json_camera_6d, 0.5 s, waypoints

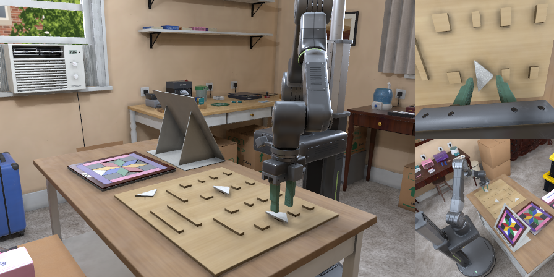R 187 165 883, 0 97 25, 79 -15 59, 43. Base. Camera 428, 0 -97 -25
{"arm": {"position": [0.187, 0.165, 0.883], "rotation": [-0.614, -0.202, 0.763, 0.790, -0.152, 0.594], "gripper": 0.043}, "base": [0.000, 0.000, 0.000]}

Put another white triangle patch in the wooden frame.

{"arm": {"position": [0.187, 0.185, 0.888], "rotation": [-0.614, -0.202, 0.763, 0.790, -0.152, 0.594], "gripper": 0.043}, "base": [0.000, 0.000, 0.000]}
